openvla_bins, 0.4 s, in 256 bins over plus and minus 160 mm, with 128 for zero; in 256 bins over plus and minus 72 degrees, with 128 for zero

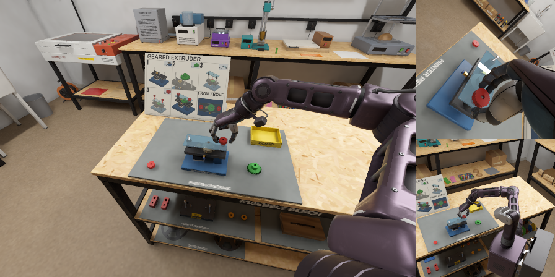R 51 4 538, 1 75 67, -98 -13 17, 31, tips 13 18 104, 21 61 105, 6 62 105, -8 36 47, -18 35 43. Base. Head -24 42. Camera 492, 0 -75 -67

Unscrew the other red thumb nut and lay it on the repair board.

128 128 127 128 181 175 101 128 128 128 127 129 128 128 128 128 128 127 134 128 127 132 128 128 128 128 128
